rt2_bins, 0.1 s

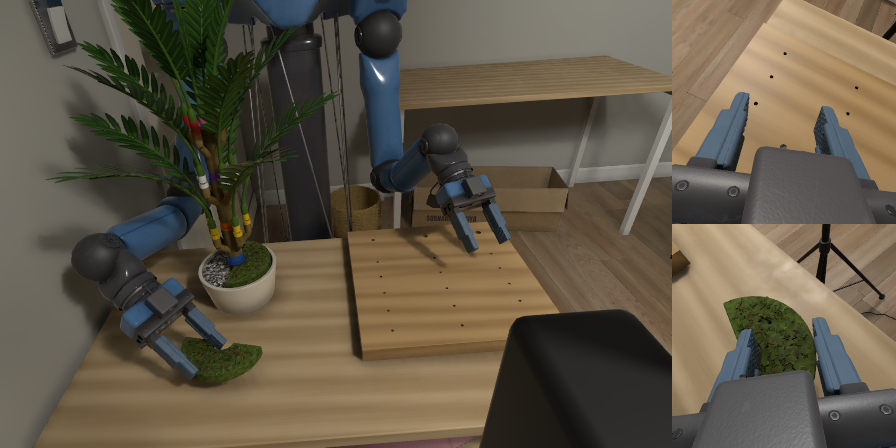R 732 -187 769, 49 66 -57, 81 -59 0, 50. L 581 321 809, 79 20 -59, 25 -97 0, 60. Base. Camera 1165 -4 1264, -84 6 -55, 11 99 -6

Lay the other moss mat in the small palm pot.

0 118 123 132 129 128 114 125 128 128 128 128 128 128 91 128 128 128
